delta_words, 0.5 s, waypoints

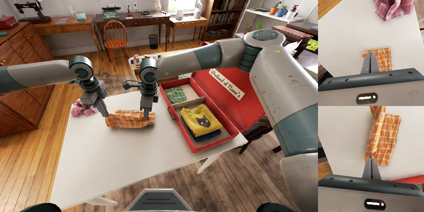R -65 488 362, -12 99 -3, 4 3 100, 2. L -278 489 381, 0 100 -3, 5 3 100, 2. Base. Head 0 48. Camera 585, 0 75 67, 100 0 0

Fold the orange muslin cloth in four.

R right 5 down 10 away 28 tipnear 5 cw 16 tipright 4 close 2 L right 7 down 12 away 30 tipnear 4 cw 1 close 2 B500500500
